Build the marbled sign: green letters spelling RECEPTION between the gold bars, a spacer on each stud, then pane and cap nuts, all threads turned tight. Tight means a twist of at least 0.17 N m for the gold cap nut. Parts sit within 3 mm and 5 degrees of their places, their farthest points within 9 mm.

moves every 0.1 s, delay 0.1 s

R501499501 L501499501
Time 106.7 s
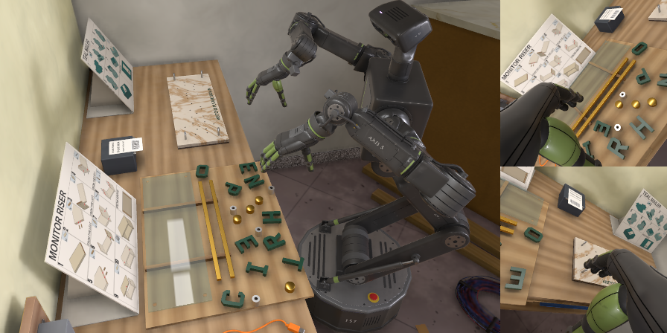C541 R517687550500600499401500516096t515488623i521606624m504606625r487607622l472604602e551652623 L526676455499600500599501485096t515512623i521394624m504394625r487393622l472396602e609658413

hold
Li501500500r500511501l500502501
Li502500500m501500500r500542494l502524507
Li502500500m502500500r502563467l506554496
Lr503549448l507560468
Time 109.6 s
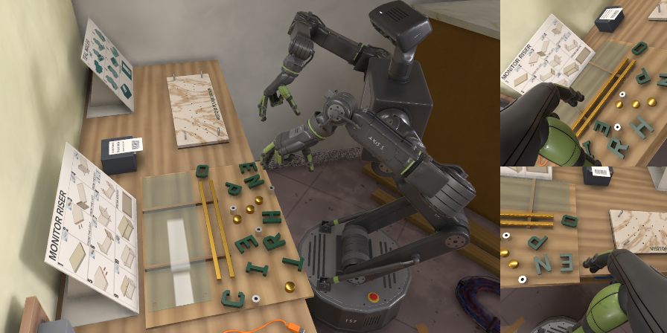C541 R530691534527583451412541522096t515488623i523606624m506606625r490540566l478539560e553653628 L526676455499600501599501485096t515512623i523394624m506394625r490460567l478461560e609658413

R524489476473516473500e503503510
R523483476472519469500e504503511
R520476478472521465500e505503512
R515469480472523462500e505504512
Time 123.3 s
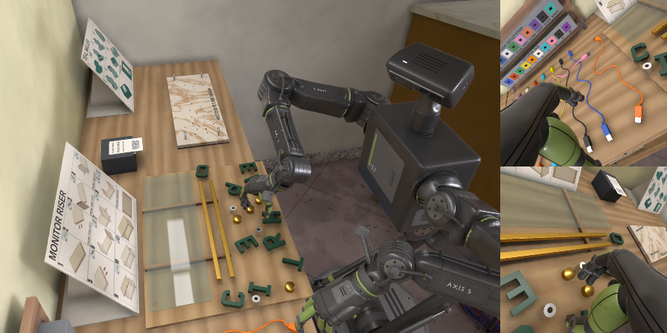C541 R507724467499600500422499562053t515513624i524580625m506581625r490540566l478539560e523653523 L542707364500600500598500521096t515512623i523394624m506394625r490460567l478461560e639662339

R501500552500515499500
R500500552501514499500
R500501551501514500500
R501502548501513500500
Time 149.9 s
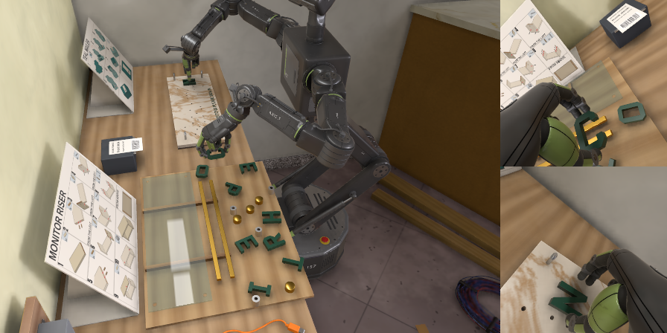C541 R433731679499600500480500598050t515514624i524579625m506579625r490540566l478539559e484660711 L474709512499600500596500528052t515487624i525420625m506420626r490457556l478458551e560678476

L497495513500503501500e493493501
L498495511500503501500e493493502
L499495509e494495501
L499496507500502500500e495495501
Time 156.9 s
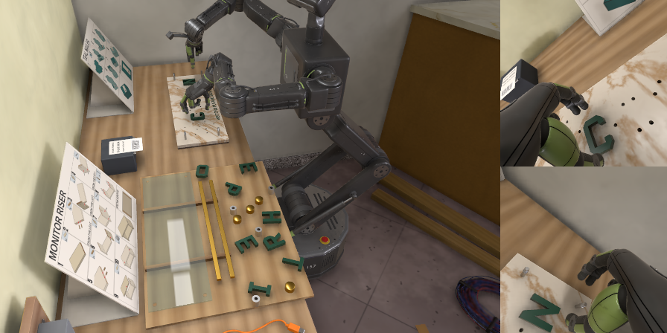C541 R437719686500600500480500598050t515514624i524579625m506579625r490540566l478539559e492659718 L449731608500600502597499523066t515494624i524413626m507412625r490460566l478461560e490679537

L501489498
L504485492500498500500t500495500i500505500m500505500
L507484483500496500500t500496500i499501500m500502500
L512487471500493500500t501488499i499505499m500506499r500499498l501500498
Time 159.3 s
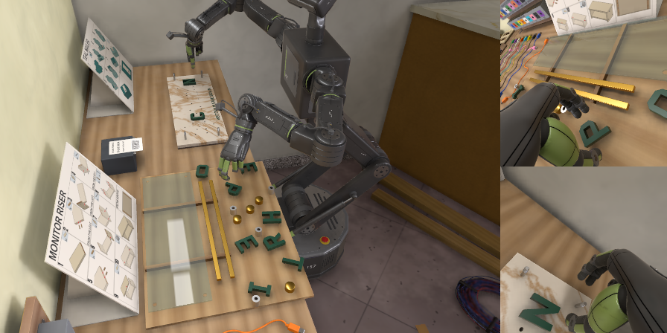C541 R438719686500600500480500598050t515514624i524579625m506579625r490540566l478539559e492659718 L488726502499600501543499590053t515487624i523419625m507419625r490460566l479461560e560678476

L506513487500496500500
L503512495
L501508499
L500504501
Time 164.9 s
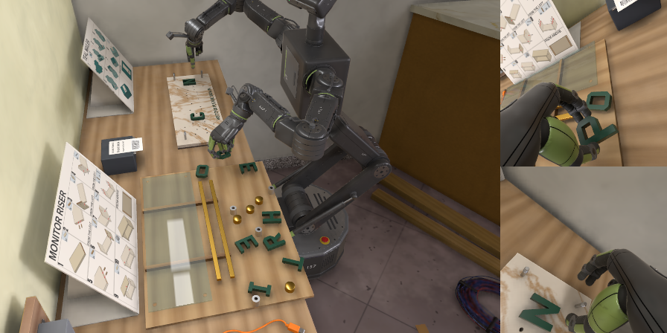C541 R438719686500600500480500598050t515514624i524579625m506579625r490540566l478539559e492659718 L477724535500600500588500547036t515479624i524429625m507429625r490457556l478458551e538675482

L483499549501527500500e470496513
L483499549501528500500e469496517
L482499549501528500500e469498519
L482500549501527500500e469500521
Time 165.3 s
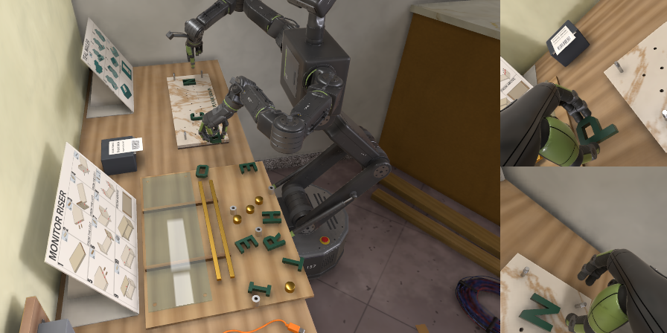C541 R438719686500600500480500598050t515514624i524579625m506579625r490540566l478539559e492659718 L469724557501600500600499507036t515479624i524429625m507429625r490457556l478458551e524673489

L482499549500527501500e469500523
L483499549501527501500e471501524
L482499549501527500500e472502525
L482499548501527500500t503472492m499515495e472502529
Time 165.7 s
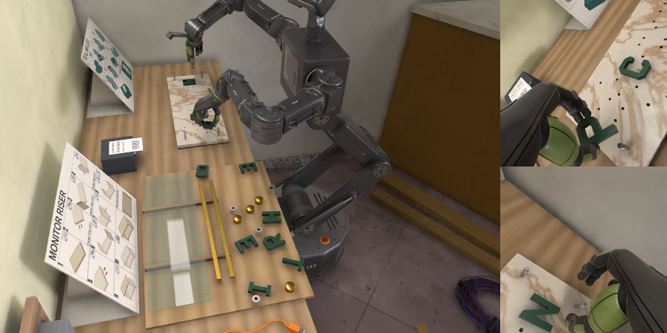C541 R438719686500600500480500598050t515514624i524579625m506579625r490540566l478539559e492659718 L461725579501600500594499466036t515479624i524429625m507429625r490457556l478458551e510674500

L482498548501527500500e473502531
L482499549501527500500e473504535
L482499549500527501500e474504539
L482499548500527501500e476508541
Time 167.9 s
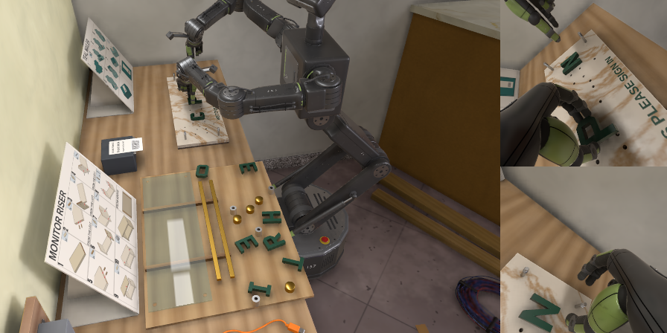C541 R438719686500600500480500598050t515514624i524579625m506579625r490540566l478539559e492659718 L442734631500600499523499403036t516479624i524429625m507429625r490457556l478458551e489686546

hold
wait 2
L501500500
L501502500501501500500
L500503499
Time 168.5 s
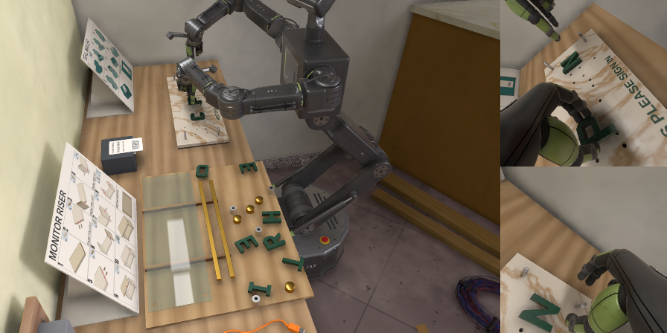C541 R438719686500600500480500598050t515514624i524579625m506579625r490540566l478539559e492659718 L442735631500600500522499403036t516479624i524429625m507429625r490457556l478458551e489687546

L500502499
L501502499
L501503499
L501503499
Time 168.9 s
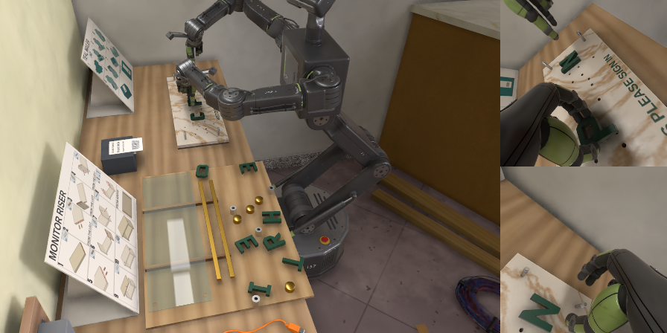C541 R438719686500600500480500598050t515514624i524579625m506579625r490540566l478539559e492659718 L441736631500600500522500402036t516479624i524429625m507429625r490457556l478458551e489688546

L501504500
L501506500
L502508499
L502508499
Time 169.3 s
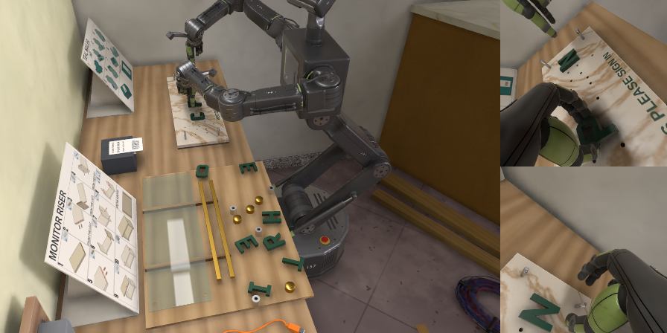C541 R438719686500600500480500598050t515514624i524579625m506579625r490540566l478539559e492659718 L441738631500600500522500402035t516479624i524429625m507429625r490457556l478458551e489689547

L501507499
L501507499
hold
hold
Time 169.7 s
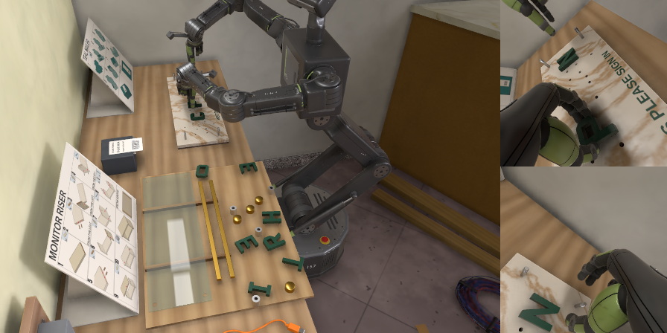C541 R438719686500600500480500598050t515514624i524579625m506579625r490540566l478539559e492659718 L441739632500600501522501402035t516479624i524429625m507429625r490457556l478458551e489690547

L502503499t501485497i499506499m500507498
L502500499t500499500i500499500m500500501
L501500499t500502500i500498500m500498500
Lt500504500i500496500m500496500
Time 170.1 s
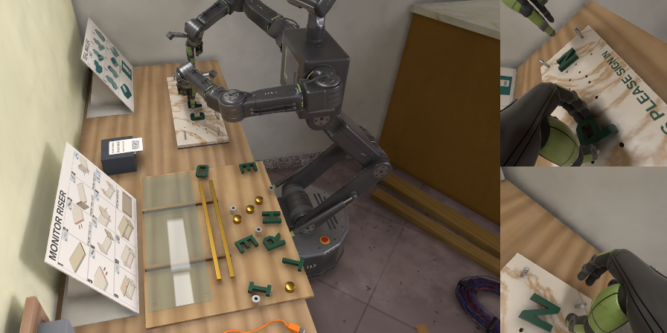C541 R437719686500600500480500598050t515514624i524579625m506579625r490540566l478539559e492659718 L441739632500600500522500402038t516481625i524428625m507428625r490457556l478458551e489689547

Lt500506500i500493500m500493500r500501502l500501501
L502498499t499505500i500495500r500504504l501503503
L502496499t499502500m500495500r500501505l501502505
L501494499t499499500r500501503
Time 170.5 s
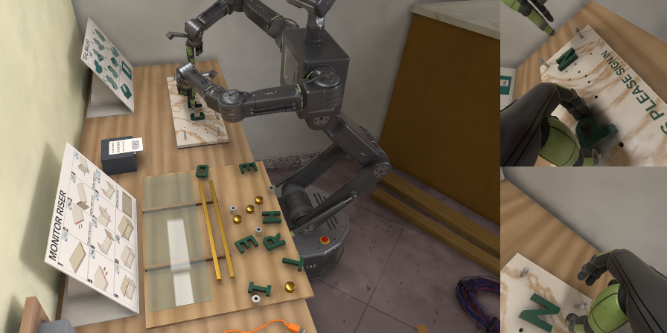C541 R438719686500600500480500598050t515514624i524579625m506579625r490540566l478539559e492659718 L441739632500600500522500402050t515487624i524422625m507422625r490460559l478461553e489689547

L501488499r500499505l500500502
L501483499t500499500m499500500l500499503e498489502
L501483499e499489501
L502487499m500501500r500500502l500500502e499491501
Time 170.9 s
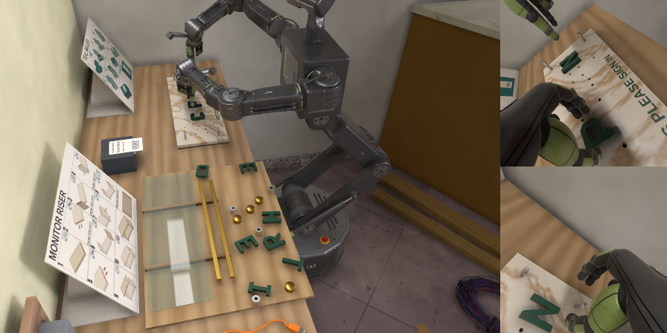C541 R438719686500600500480500598050t515514624i524579625m506579625r490540566l478539559e492659718 L441734631500600500522500402050t515486624i524422625m506420625r490459564l478460557e489686546

L502493499l500500501e499497502
Lr500501501
Lr500501501l501500501
hold
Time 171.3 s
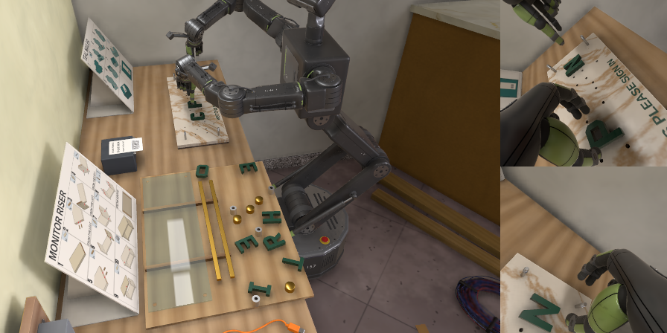C541 R438719686500600500480500598050t515514624i524579625m506579625r490540566l478539559e492659718 L441731631501600500522500402049t515486624i524422625m506421625r490460566l479460559e489685546

L501498500t500501500i500498500m500499500
L501495500l500501501
L501490499
L502484499
L502480499
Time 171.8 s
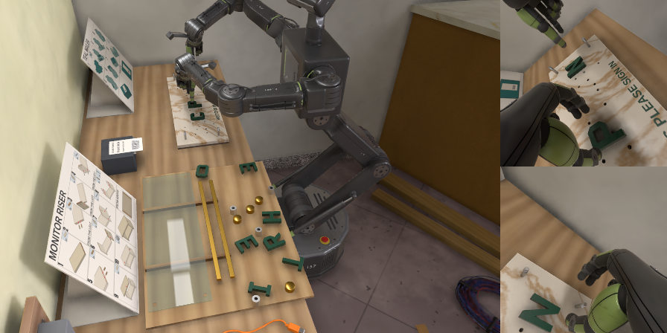C541 R438719686500600500480500598050t515514624i524579625m506579625r490540566l478539559e492659718 L441728631500600500522500402051t515486624i524420625m507420625r490460566l479461560e489683546

L501483499e499487502
L501488499e500488502
hold
L501497499
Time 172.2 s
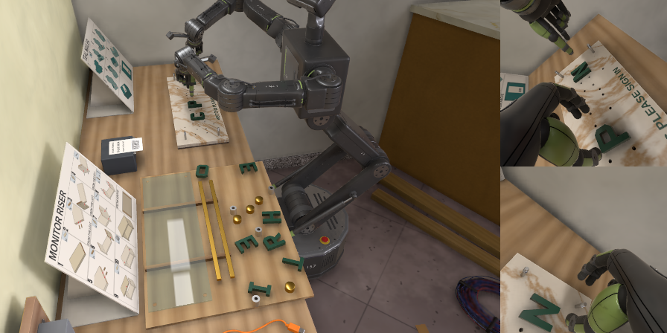C541 R438719686500600500480500598050t515514624i524579625m506579625r490540566l478539559e492659718 L441723631500600500522500402051t515486624i524420625m507420625r490460566l479461560e488679546

hold
hold
hold
B499504500
B499510500
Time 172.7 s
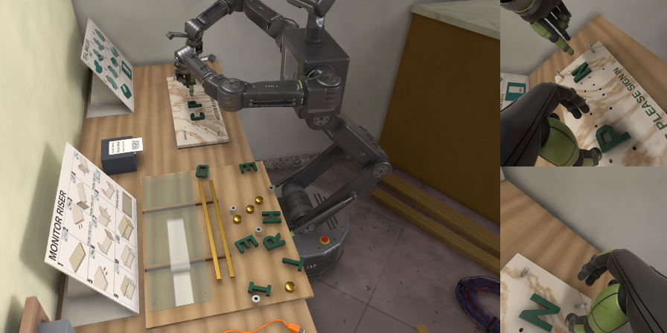C541 R438719686500600500480500598050t515514624i524579625m506579625r490540566l478539559e492659718 L441722631500600500522500402051t515486624i524420625m507420625r490460566l479461560e489679546

B498517500
B496523500
B495530500
B495536500
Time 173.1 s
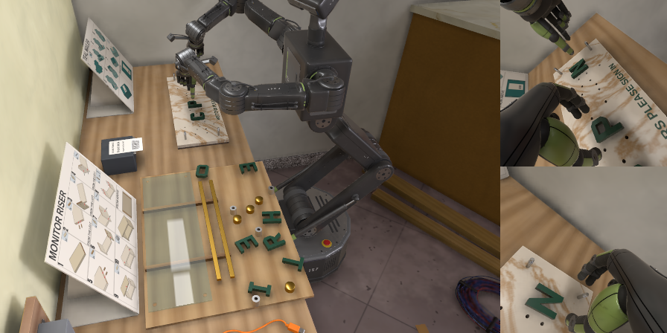C541 R440719678500600500480500598050t515514624i524579625m506579625r490540566l478539559e496659708 L444723623501600500522500402051t515486624i524420625m507420625r490460566l479461560e492679536

L502499500 B494542500
B493546499
B492551499
B492556500
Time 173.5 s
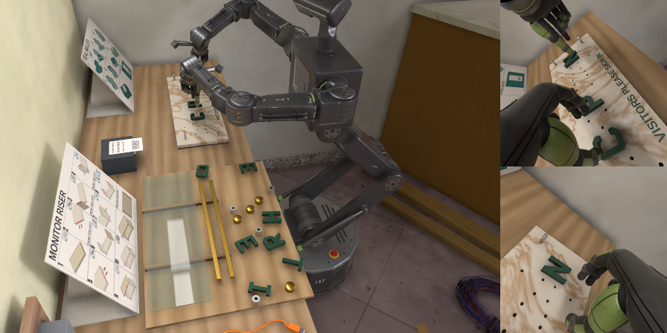C541 R447719661500600500480500598050t515514624i524579625m506579625r490540566l478539559e503659689 L451723606500600500522500402051t515486624i524420625m507420625r490460566l479461560e499679518

B491560500
B491564500
B490567500
B490568499
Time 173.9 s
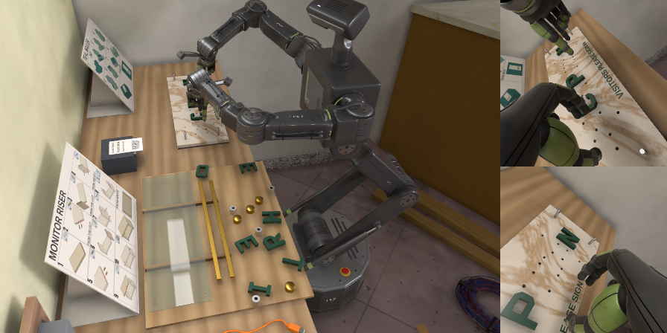C541 R457719635500600500480500598050t515514624i524579625m506579625r490540566l478539559e513659663 L460723580500600500522500402051t515486624i524420625m507420625r490460566l479461560e509679491

B490570499
B490571500
B489571500
B489570499
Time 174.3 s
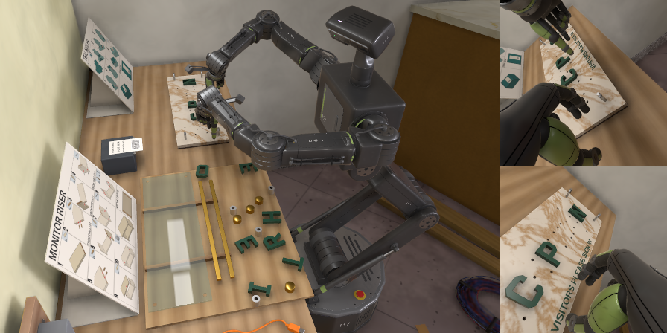C541 R468719606500600500480500598050t515514624i524579625m506579625r490540566l478539559e524659634 L471723551500600500521500402051t515486624i524420625m507420625r490460566l479461560e520679462

B490569499
B490567500
B490565500
B491562500
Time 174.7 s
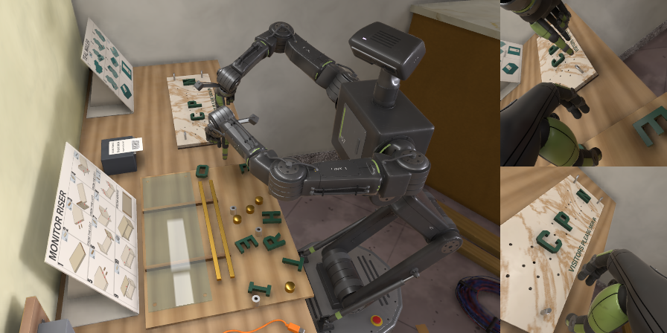C541 R478719577500600500480500598050t515514624i524579625m506579625r490540566l478539559e535659606 L482723522500600500521500402051t515486624i524420625m507420625r490460566l479461560e530679434

B492559500
B492556498
R507494494500500501500 B493550499
B492544501
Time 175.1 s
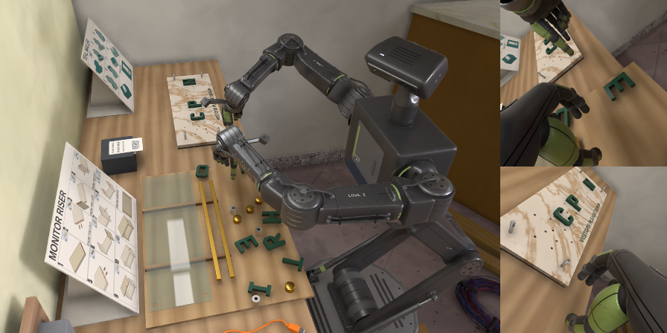C541 R487719555500600500481500598050t515514624i524579625m506579625r490540566l478539559e543658583 L490723500501600500521500402051t515486624i524420625m507420625r490460566l479461560e538678409

R501500498 B493539501
B494533501
B495526500
B496519500
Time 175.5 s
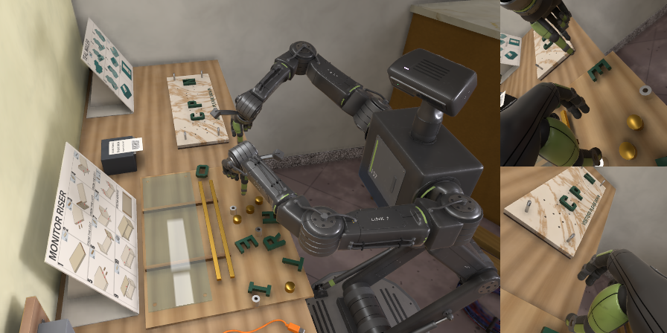C541 R493719538500600500481500598050t515514624i524579625m506579625r490540566l478539559e548658568 L496722483500600500521500402051t515486624i524420625m507420625r490460566l479461560e544679394

B498513500
B499507500
hold
hold
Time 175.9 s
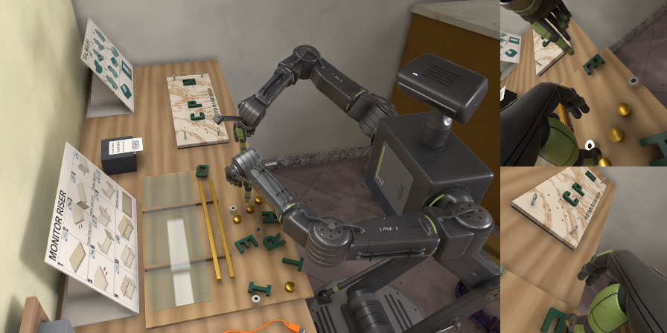C541 R495719533500600500481500598050t515514624i524579625m506579625r490540566l478539559e549658564 L498722478500600500521500402051t515486624i524420625m507420625r490460566l479461560e545679391

hold
hold
hold
L506500492500499500500
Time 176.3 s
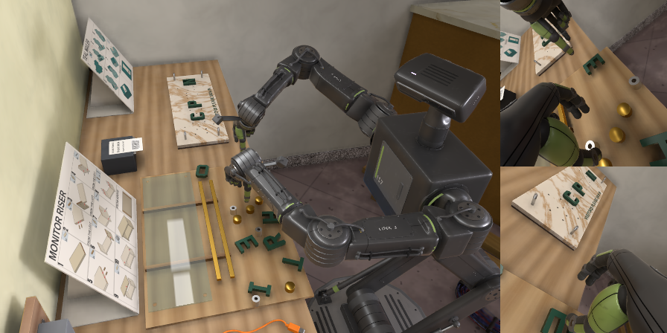C541 R495719534500600500481500598050t515514624i524579625m506579625r490540566l478539559e549658564 L498722479500600500521500402051t515486624i524420625m507420625r490460566l479461560e545679390

L510501485500497500500
L516503472500494500500
L521503461500492500500
R502500499 L525503454501491500500e513495461
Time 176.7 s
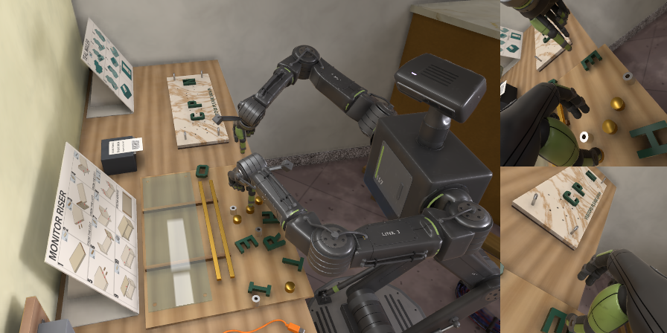C541 R495719534500600500481500598050t515514624i524579625m506579625r490540566l478539559e549658564 L503723470500600500527500404051t515486624i524420625m507420625r490460566l479461560e548679376

L526504453501490500500e517495460
L525505456500490500500e519496464
L522508460500492500500e518498471
L516512471500494499500
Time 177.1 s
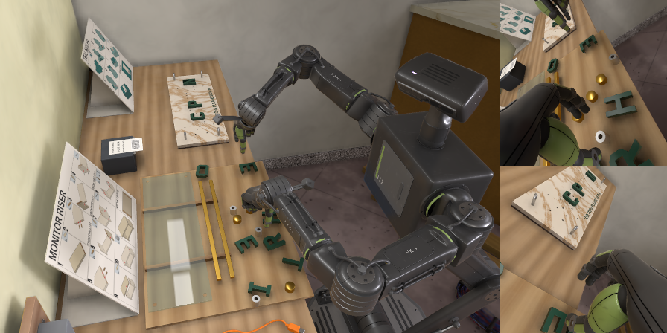C541 R495719534500600500481500598050t515514624i524579625m506579625r490540566l478539559e549659564 L513725451499600501541501409051t515486624i524420625m507420625r490460566l479461560e559677355

L509514483
L504515493500499500500
L501511498
L501506499
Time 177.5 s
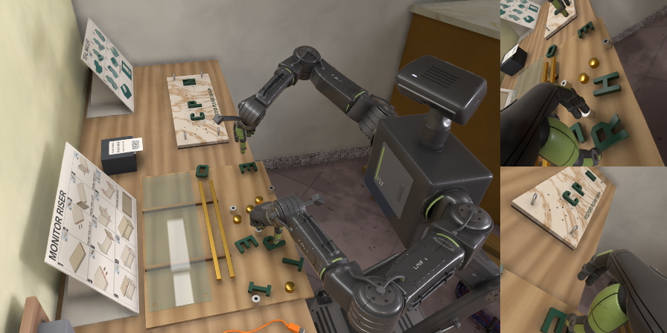C541 R495719534500600500481500598050t515514624i524579625m506579625r490540566l478539559e549659564 L516730444500600501545501411052t515486624i524420625m507420625r490460566l479461560e562680352

hold
hold
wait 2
L501501500
L501502500
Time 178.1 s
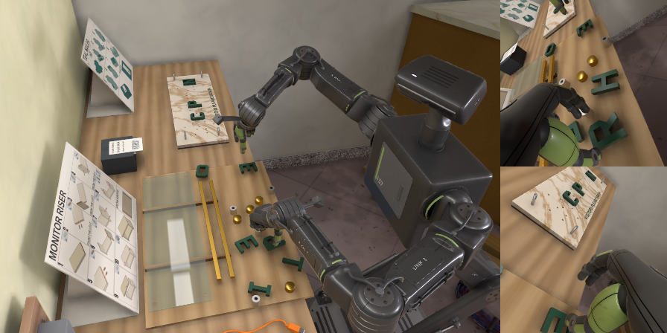C541 R495719534500600500481500598050t515514624i524579625m506579625r490540566l478539559e549659564 L516731444500600501545501411052t515486624i524420625m507420625r490460566l479461560e562680352

hold
hold
hold
L502503499
L503506499
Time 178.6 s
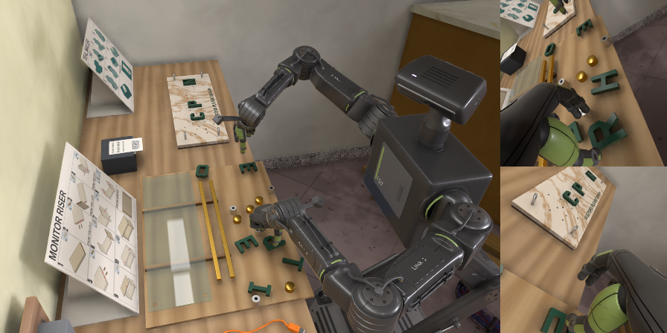C541 R495719534500600500481500598050t515514624i524579625m506579625r490540566l478539559e549659564 L516731444499600501545501411052t515486624i524420625m507420625r490460566l479461560e562681352

L503510498
L503512498
L503512499
L502511499500500499500
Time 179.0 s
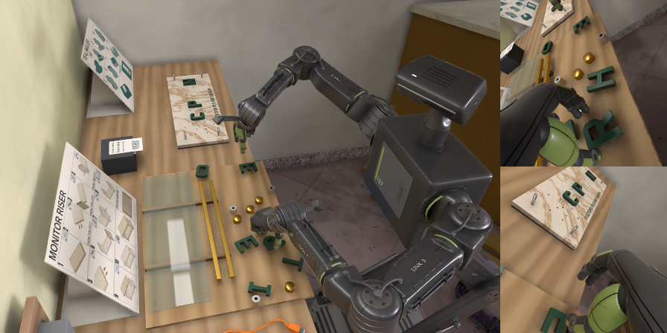C541 R495719534500600500481500598050t515514624i524579625m506579625r490540566l478539559e549659564 L517736444500600501545501411052t515486624i524420625m507420625r490460566l479461560e562683351

L501508499
L501505499
hold
hold
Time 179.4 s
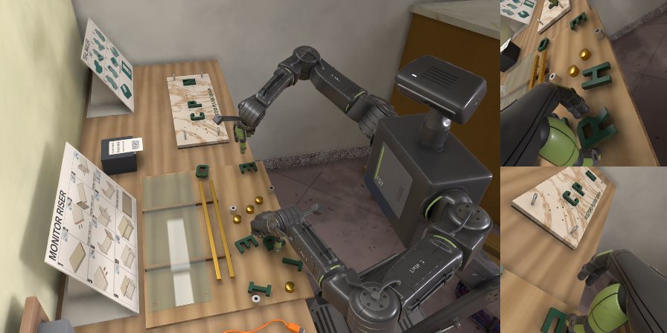C541 R495719534500600500481500598050t515514624i524579625m506579625r490540566l478539559e549659564 L517738444500600501545501411052t515486624i524420625m507420625r490460566l479461560e562684352

hold
hold
Lt500495500i500505500m500505500
hold
Lt500495500i500505500m500505500
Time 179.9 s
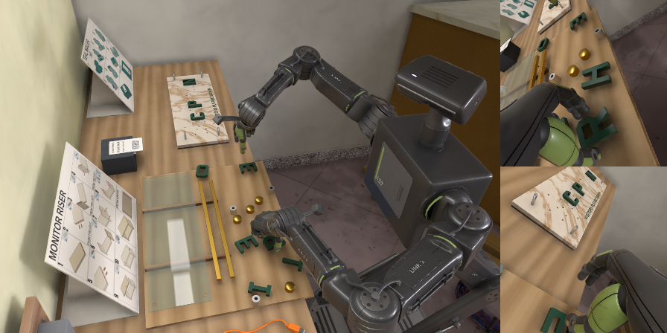C541 R495719534500600500481500598050t515514624i524579625m506579625r490540566l478539559e549659564 L517739444500600501545501411045t515483624i524423625m506424625r490460566l479461560e562684352

Lt500496500i500504500m500505500
Lt500496500i500504500m500504500
Lt500501500i500504500m500501500
Lt500499500i500499500
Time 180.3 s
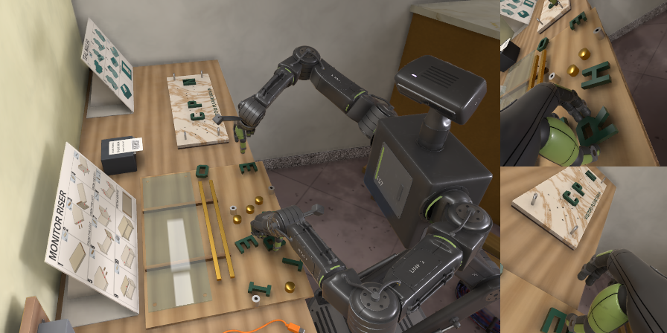C541 R495719534500600500481500598050t515514624i524579625m506579625r490540566l478539559e549659564 L517739444501600501545501411039t515481625i524427625m507427625r490460566l479461560e562684352

Lt501488498i499503500m500505499r500500499l500499498
Lt502476494i499509498m499510497r500500497l501500497
Lt502471492i499514497m499514496l501500497
Lt502473492m499514495r500500497l501500497
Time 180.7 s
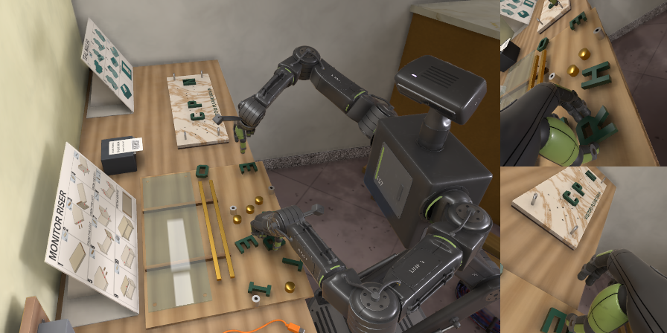C541 R495719534500600500481500598050t515514624i524579625m506579625r490540566l478539559e549659564 L517739444501600501545501411036t515478624i524427625m506427625r490460564l479461557e562684352

Lt502473492i498516496m500516495r500500497
Lm500515495r500500497l500500498
Lr500500497l500500498
hold
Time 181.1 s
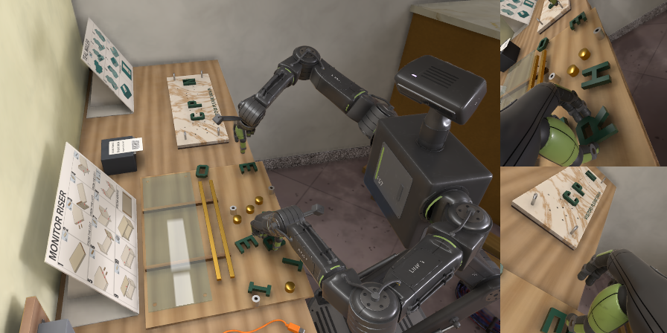C541 R495719534500600500481500598050t515514624i524579625m506579625r490540566l478539559e549659564 L517739444500600501545501411036t515479624i523428625m507428625r491460560l479461554e562684352

R501500495500499500500t500490500i500510500m500510500 L501498499t502472491r500499497l500499498
R502500489500497500500 L501493499
R504501477500495500500 L501485499
R506502464500491500500e490496489 L501476498t502472492i499514497r499499499l500499499
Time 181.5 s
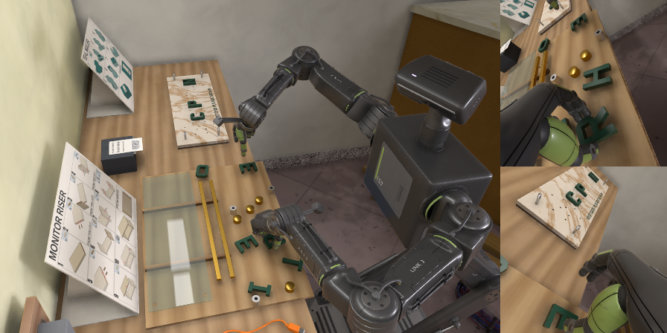C541 R495719529500600500476500597068t515505624i524589625m506589625r490540566l478539559e547658562 L517735444500600501545501411036t515479624i523428625m507428625r491459558l479460552e562683351

R506502454500488500500e486494483 L500472492
R506502449500487501500e485495480 L499476483
R508503447500487500500e485497478 L498483471r500499499l500499499
R508502447500487500500e485497475 L496490459
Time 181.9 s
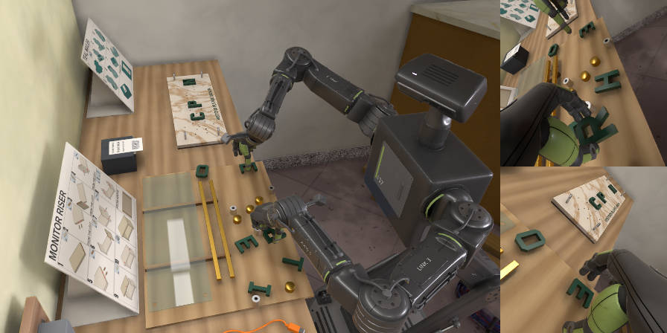C541 R498720508500600500458499591070t515504624i524589625m506589625r490540566l478539559e539654550 L516725438500600501545501411036t515479624i524428625m507428625r490458557l478459552e566678347

R507502447500487500500e486498474 L495494451
R507502448499487500500e488498474 L495497448500500500500
R506502448499487500500 L494498448
R506502449500487500500 L494497448
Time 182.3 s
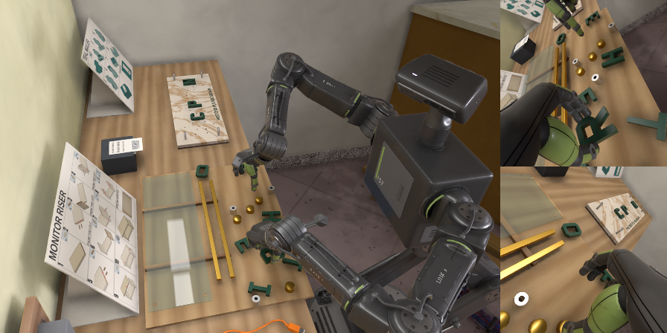C541 R500721485500600500441500581070t515504624i524589625m506589625r490540566l478539559e531652533 L513723415500600501545501411036t515479624i524428625m507428625r490458556l478458551e577679337

R507503448500486500500 L494497448
R507503448499486500500e494500471 L494497448e512498493
R507502448499487501500 L494498448e509497494
R507501449500487501500 L494497447e507498496
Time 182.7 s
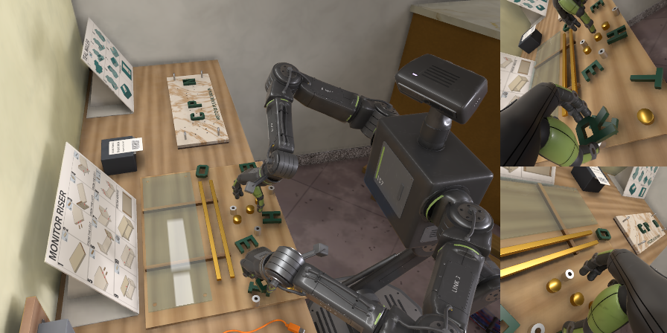C541 R503722462499600500426499567070t515504624i524589625m506589625r490540566l478539559e528652515 L510721392500600501545501411036t515479624i524428625m507428625r490458556l478458551e585680332

R506502448500486500500 L494497448e504500498
R506503448499486500500 L494497448e501499499
R507503448499487500500 L494497449e498498501
R507502449499487501500 L494497451499500501500e496498502
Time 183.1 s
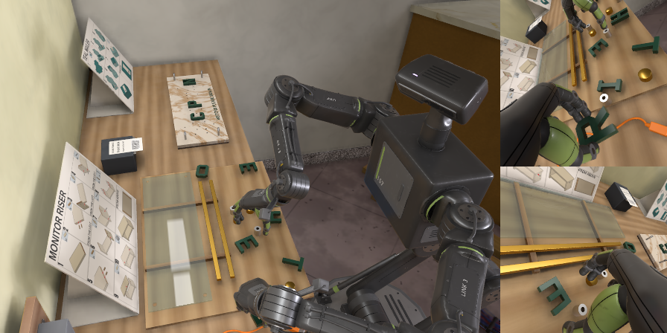C541 R505723440500600500414500550070t515504624i524589625m506589625r490540566l478539559e527654498 L507720370500600501545501411036t515479624i524428625m507428625r490458556l478458551e588680330

R506503448500487501500 L496498460e494497502
R506503448500487500500e502516473 L497499473
R506503449499487500500e499527479 L499499485
R506505453499487501500e499533481 L500500494
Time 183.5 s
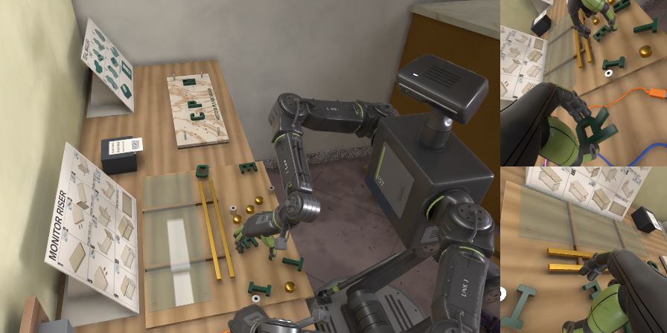C541 R507724417500600500405500532070t515504624i524589625m506589625r490540566l478539559e529661482 L505719357500600500545500411036t515479624i524428625m507428625r490458556l478458551e588680330

R505508462499490501500e500531484
R504513475499494501500e499527492
R502514487500497501500e497522501
R501512495e496517505
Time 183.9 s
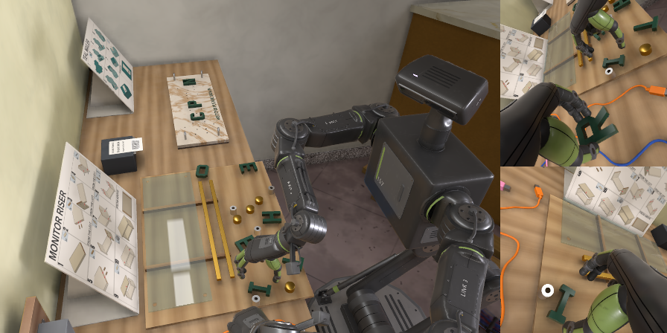C541 R509728405499600500402499522070t515504624i524589625m506589625r490540566l478539559e530673474 L505719357500600500545500411036t515479624i524428625m507428625r490458556l478458551e588680331

R500508498e495511509
R501504499e495506510
Re496499509
R501503499500500500500
